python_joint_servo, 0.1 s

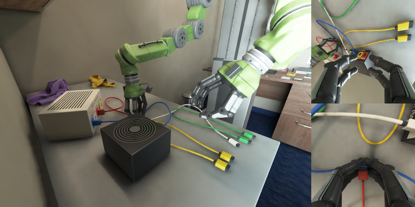R joints -3 16 47 21 40 -104 17, 587 -139 17, -3 13 -99, 95 30 1, 0, tips 18 -5 147, 18 9 147, -18 19 146, -18 -21 146. L joints 12 -6 47 71 74 -116 -68, 577 153 146, 34 -52 -79, 32 85 -42, 26, tips 18 21 147, 18 -21 146, -18 -21 146, -18 21 146. Torso joints 748. Base. Camera 913 319 325, -62 -66 -41, -72 69 -2
right.servo_j([-0.049, 0.286, 0.827, 0.366, 0.707, -1.820, 0.305])
right.gripper.move(0.000)
right.move_thumb(0.018, -0.005, 0.147)
right.move_index(0.018, 0.009, 0.147)
right.move_middle(-0.018, 0.019, 0.146)
right.move_ring(-0.018, -0.021, 0.146)
left.servo_j([0.203, -0.097, 0.819, 1.232, 1.291, -2.027, -1.191])
left.gripper.move(0.026)
left.move_thumb(0.018, 0.021, 0.147)
left.move_index(0.018, -0.021, 0.146)
left.move_middle(-0.018, -0.021, 0.146)
left.move_ring(-0.018, 0.021, 0.146)
torso.move(0.748)
base.move(0.000, 0.000, 0.000)

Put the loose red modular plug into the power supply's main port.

right.servo_j([-0.047, 0.290, 0.819, 0.363, 0.708, -1.816, 0.300])
right.move_thumb(0.018, 0.004, 0.142)
right.move_index(0.018, -0.003, 0.141)
right.move_middle(-0.018, 0.008, 0.142)
right.move_ring(-0.018, -0.010, 0.143)
left.servo_j([0.203, -0.096, 0.819, 1.230, 1.290, -2.027, -1.191])
left.gripper.move(0.027)
left.move_index(0.018, -0.022, 0.147)
left.move_ring(-0.018, 0.022, 0.146)
